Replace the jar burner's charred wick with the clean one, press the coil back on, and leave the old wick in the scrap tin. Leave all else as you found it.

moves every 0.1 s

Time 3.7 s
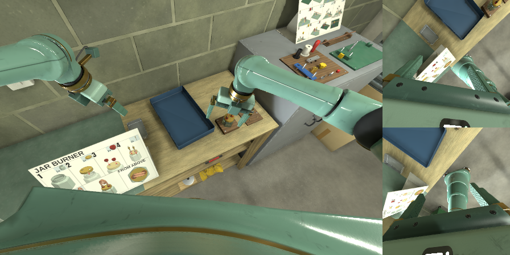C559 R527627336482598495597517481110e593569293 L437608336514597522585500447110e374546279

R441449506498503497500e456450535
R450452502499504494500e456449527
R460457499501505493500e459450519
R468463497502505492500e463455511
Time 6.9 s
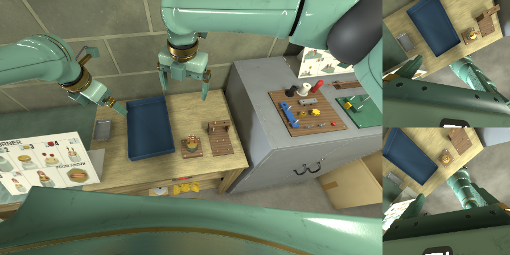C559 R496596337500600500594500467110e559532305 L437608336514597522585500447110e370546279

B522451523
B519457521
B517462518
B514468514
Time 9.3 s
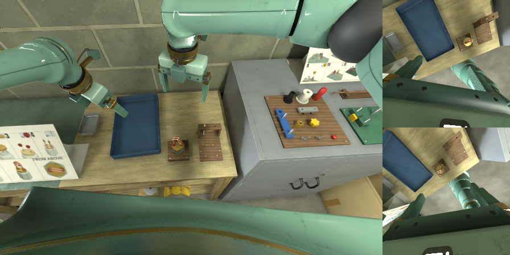C559 R496597337500600500594500467110e562531307 L437609336514597522585500447110e374548278

R500522499e500521501 L500522500e500523500
R500520499e500520501 L500521499e500522500
R500520499e500520501 L500521499e500523500
R500520500e500520501 L500520499e500523500
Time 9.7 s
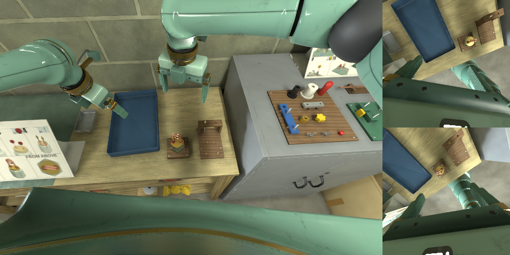C559 R496597336500600500594500467110e562531307 L438610335514597522585500447110e374549278

R501522500e500521501 L500521500e500523500
R500520500e500519501 L500520500e500521500
R500517499e500517501 L500517499e500519500
R500517499e500516501 L500516499e500518500
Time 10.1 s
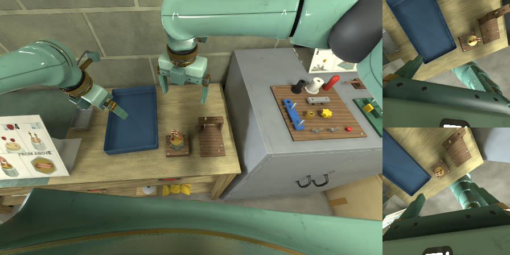C559 R496598336500600500594500467110e562530306 L437610334514597522585500447110e373549277

R501517499e501516501 L500517499e500518501
R500519500e500518501 L500519500e500520501
R500520500e500520502 L500520500e500522501
R500519500e501520502 L500519500e500522501
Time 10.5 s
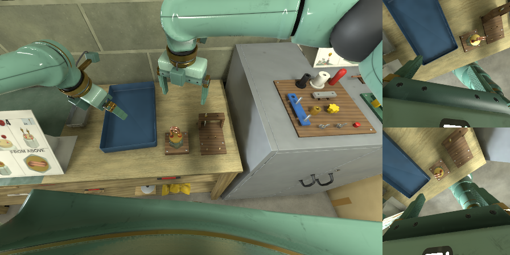C559 R496598335500600500594500467110e562531306 L437610334514597522585500447110e373550276

R500520500e501520502 L500521499e500522501
R500521500e500520502 L501522499e500522501
R500521499e501520502 L501521500e500522501
R500519499e501518502 L500518500e500520501
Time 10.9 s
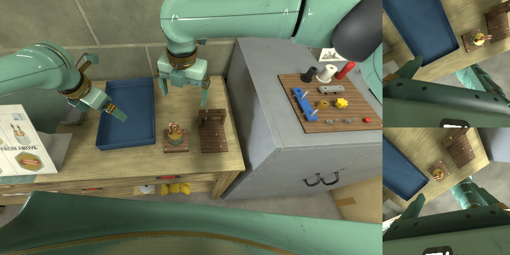C559 R496598334500600500594500467110e562530306 L437610332514597522585500447110e373551275

R501517500e501517502 L500517499e499519501
R501520500e501519503 L500520499e499522501
R500521500e501521503 L500522500e500524502
R500521500e501521503 L500521500e500523502
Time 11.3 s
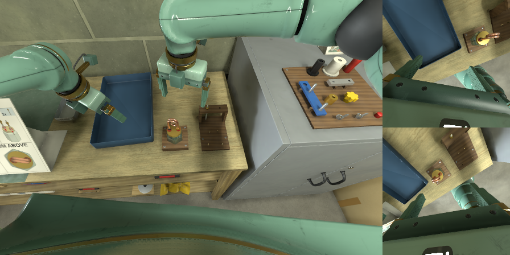C559 R496597332500600500594500467110e562529306 L437609331514597522585500447110e372551274

R500522499e501520504 L500522500e499523501
R500523499e501520504 L500523499e499524501
R500522499e501521504 L500522499e499524501
R500522500e501520504 L500521500e499523502
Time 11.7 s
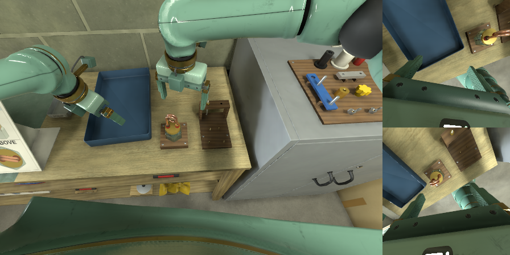C559 R495597329500600500594500467110e563527305 L437609328514597522585500447110e372550272

R500520500e501518504 L500520500e499523502
R500516499e502516504 L501516499e499522502
R500511499e502512503 L500512499e499517501
R500507499e501506502 L500508500e500511501
